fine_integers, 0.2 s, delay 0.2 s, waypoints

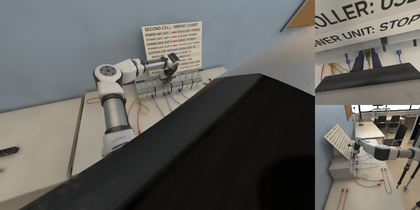R 700 -475 126, 34 -12 -93, -34 -94 0, 22. Base. Head -37 51. Camera 231 -46 635, 50 -38 -78, -60 -80 0
69952,-47496,12623,29834,-5186,5606,2173,0,0,0,-6484,8919

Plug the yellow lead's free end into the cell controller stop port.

67408,-46546,14388,29753,-5304,5500,2173,2,-4,-1,-6484,8919
